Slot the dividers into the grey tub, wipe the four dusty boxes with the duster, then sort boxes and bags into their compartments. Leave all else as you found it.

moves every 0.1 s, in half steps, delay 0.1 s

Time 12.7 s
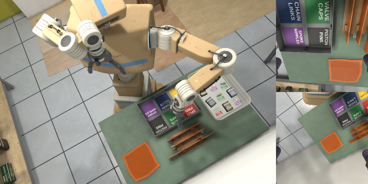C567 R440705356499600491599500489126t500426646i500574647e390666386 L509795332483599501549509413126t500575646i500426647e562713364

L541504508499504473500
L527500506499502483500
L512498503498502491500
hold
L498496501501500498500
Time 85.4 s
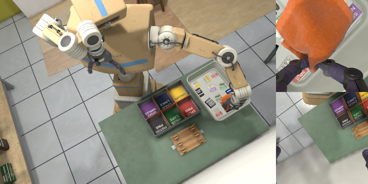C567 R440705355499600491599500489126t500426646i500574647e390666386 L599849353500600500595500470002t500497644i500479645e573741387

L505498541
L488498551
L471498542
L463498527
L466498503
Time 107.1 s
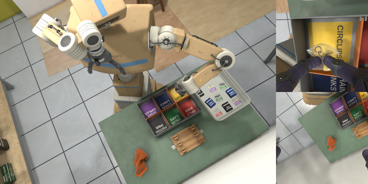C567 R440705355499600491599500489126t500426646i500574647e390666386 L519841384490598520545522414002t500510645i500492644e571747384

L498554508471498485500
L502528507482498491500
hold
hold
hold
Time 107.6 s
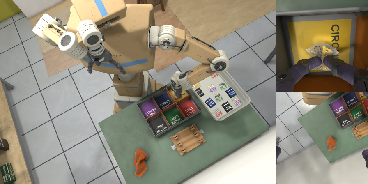C567 R440705356499600490599500489126t500426646i500574647e390666386 L518853384500600500546500411002t500510645i500492644e568755387

Lt500494497i500510496
L498490501502500501500t500507501i500495501
L498468499513500506500t500527502i500473503
L501444498525500513500t500536502i500461502
L520418497542500522500t500530500i500464501
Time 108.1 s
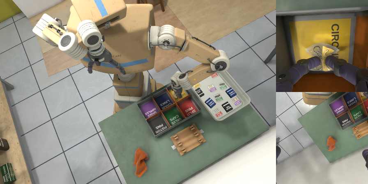C567 R440705356499600490599500489126t500426646i500574647e390666386 L518850384498600503546504411017t500519646i500486646e568754386

L538402498549500524500i500480499
L572416502520496510500t500505499
L602442506486494492500
L620474509464494479500
L619498507461494476500
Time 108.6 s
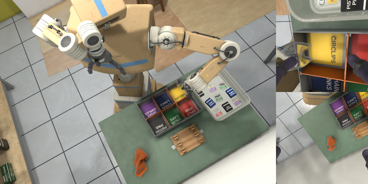C567 R440705355499600491599500489126t500426646i500574647e390666386 L532831383488597521546524415080t500548646i500452647e576732393

L599534503470496481500
L570562501484498489500
L537568500
L515558500i500501500
L499532502498500499500
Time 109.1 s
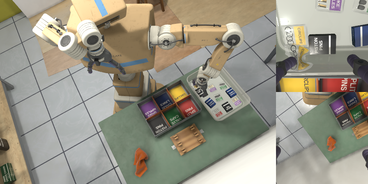C567 R440705355499600491599500489126t500426646i500574647e390666386 L554841383500600501550501414081t500548646i500451647e577723400

hold
hold
hold
hold
hold
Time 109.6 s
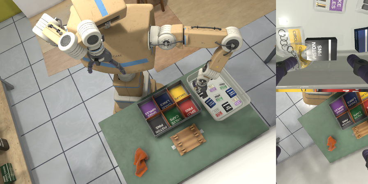C567 R440705356499600490599500489126t500426646i500574647e390666386 L554846383500600500550500414080t500548646i500452647e577726399

hold
L498498499
hold
hold
hold
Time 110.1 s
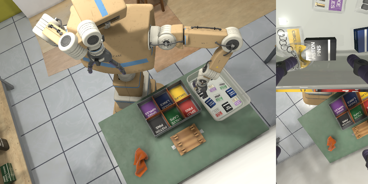C567 R440705356499600491599500489126t500426646i500574647e390666386 L554846383500600501550500414080t500548646i500452647e577727399

hold
L495508503498502499500t500489500i500512500
L495522505498506499500
L496530505t500490500i500512500
L499528502t500499500i500502500
L498518501t500495499i500508499
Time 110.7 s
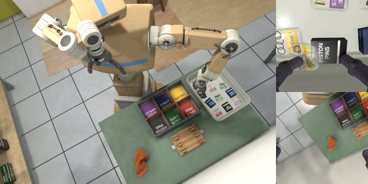C567 R440705356499600490599500489126t500426646i500574647e390666386 L554851383500600500548500412057t500537645i500463647e577730398

Lt500491499i500515497
Lt500488499i500520496
L496506505t500487499i500518496
L496480507t500487499i500516497
L495448505i500516497
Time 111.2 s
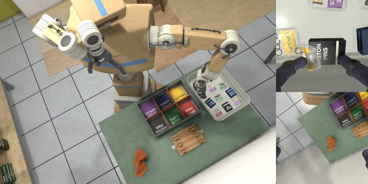C567 R440705356499600491599500489126t500426646i500574647e390666386 L554851383501600498548498412049t500535645i500470645e577731397

L494408500t500486498i500516497
L483384493502502501500t500505502i500491503
L451402469503514503500
L417434441505528504500t500509502i500487503
L397470423503536503500
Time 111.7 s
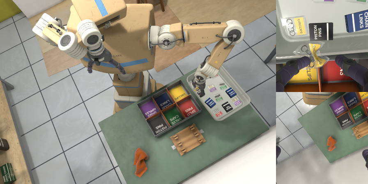C567 R440705356499600490599500489126t500426646i500574647e390666386 L547830379499600500543501410042t500530646i500472647e577718402

L388490412502538501500e477624398
L381502412500540500500e449620371
L380504412499542498500e426588352
L381504414499542498500e411552354
L381504412499542498500e397516358
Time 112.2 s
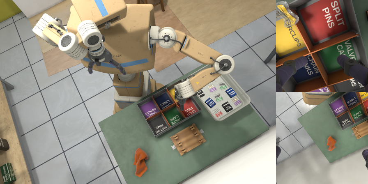C567 R440705355499600490599500489126t500426646i500574647e390666386 L518829357499600501509502400047t500532646i500469647e568743376

L379506414498542499500e389490371
L385510415498542499500e384472388
L400530428498536499500e392482417
L421552442496528501500e410506450
L451570467496516501500
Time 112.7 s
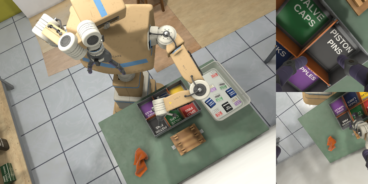C567 R440705355499600490599500489126t500426646i500574647e390666386 L491834336501600501474501403047t500532646i500469647e540742345

L479574488
L492566500
L497548503
L499530504
L499520504
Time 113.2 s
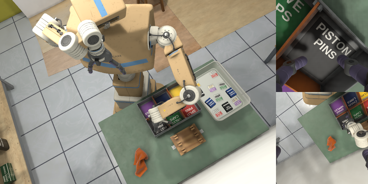C567 R440705356499600490599500489126t500426646i500574647e390666386 L486850333500600500470500405047t500532646i500469647e530751344

L497508503
hold
L499498504
hold
L499492504t500505500i500494500
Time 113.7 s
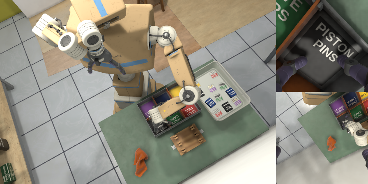C567 R440705356499600491599500489126t500426646i500574647e390666386 L486853333500600500470500405047t500532646i500469647e529752344

L497468503t500507500i500492500
L501438504
L511408513
L529394529502496501500e548434501
L559414556504476501500t500501500e570430518
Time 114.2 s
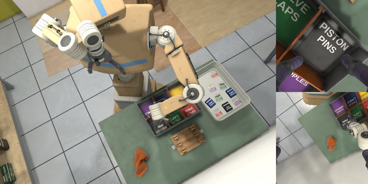C567 R440705355499600491599500489126t500426646i500574647e390666386 L488839334500600499470499404061t500539646i500461647e533747344

L585446580508454502500e592442543
L602476595510446503500
L605490599510448503500
L608496602510450503500
L605496600508452502500
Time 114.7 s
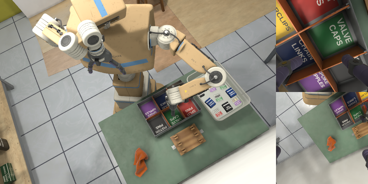C567 R440705356499600491599500489126t500426646i500574647e390666386 L511829355496600504509504400062t500540646i500461647e557735357

L601496597508454502500
L597496592506456502500
L573498571496466493500
L545500546488478484500
L519498522489490487500
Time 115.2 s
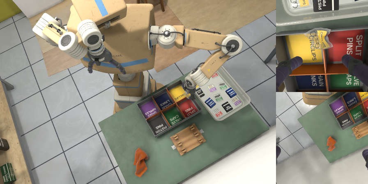C567 R440705356499600491599500489126t500426646i500574647e390666386 L535829376496600503544505410062t500540646i500461647e576729394

hold
hold
L498498501
L497502503
L498516506
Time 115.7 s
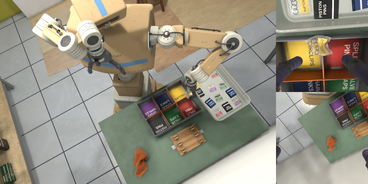C567 R440705355499600491599500489126t500426646i500574647e390666386 L537830377500600500546500411062t500540646i500461647e577729397

L500532506
L500544506500498500500
L500544506
L501540504500500500500
L499530504
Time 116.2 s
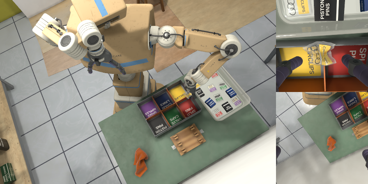C567 R440705355499600491599500489126t500426646i500574647e390666386 L537840378500600500547500412062t500540646i500461647e576731393

L498514501
hold
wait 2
L499498502
Lt500488500i500512500
hold
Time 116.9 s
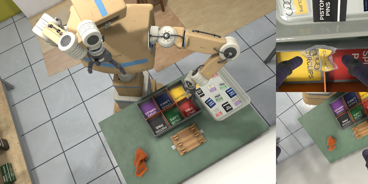C567 R440705356499600491599500489126t500426646i500574647e390666386 L537843378500600500546500411061t500539646i500461647e575733391

Lt500488500i500512500
Lt500487500i500513500
Lt500487500i500513500
Lt500487500i500513500
Lt500496499i500505499
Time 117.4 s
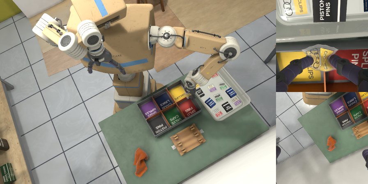C567 R440705356499600491599500489126t500426646i500574647e390666386 L537843378500600500546500411021t500518647i500481647e575733391

Lt500492497i500512496
Lt500488495i500517493
Li500517493
hold
Lt500493497
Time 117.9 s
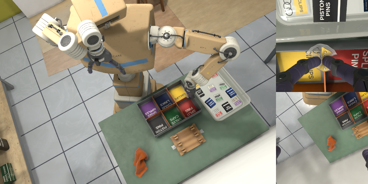C567 R440705356499600491599500489126t500426646i500574647e390666386 L537843378500600500546500411002t500509644i500491645e575733391

hold
hold
hold
hold
L495486503
L491464504
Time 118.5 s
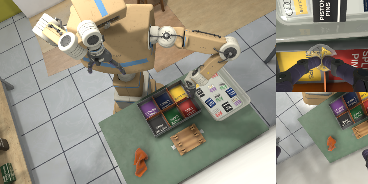C567 R440705356499600491599500489126t500426646i500574647e390666386 L537843378500600500546500411002t500509644i500491645e575733391

L473458509
L439472518
L419496523
L417516522
L434536519
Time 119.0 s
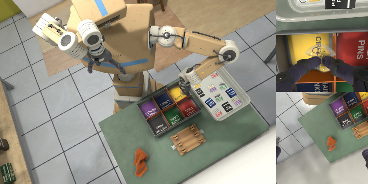C567 R440705356499600490599500489126t500426646i500574647e390666386 L527837381500600500546500411002t500509644i500491645e573736385

L465552513e470544460
L488558507
L497554503
L498538501
L498518499
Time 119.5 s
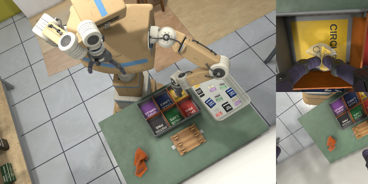C567 R440705356499600490599500489126t500426646i500574647e390666386 L519850384500600501547500411002t500509644i500491645e566748374

hold
hold
hold
hold
L499496504
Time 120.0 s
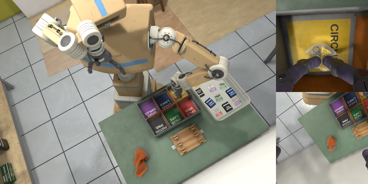C567 R440705356499600491599500489126t500426646i500574647e390666386 L518853384500600500546501411002t500509644i500491645e565749375

hold
hold
hold
Lt500496498i500508496
L497496503t500508501i500495500
L497494503t500522502i500480502
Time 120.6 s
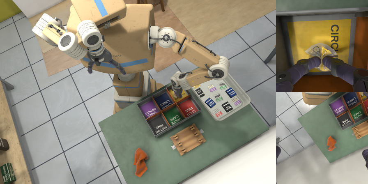C567 R440705356499600491599500489126t500426646i500574647e390666386 L518852384500600500546500411002t500509644i500491644e565749375

Lt500525502i500474503
L499494502i500479502
L499492502
L498484501
L498476501
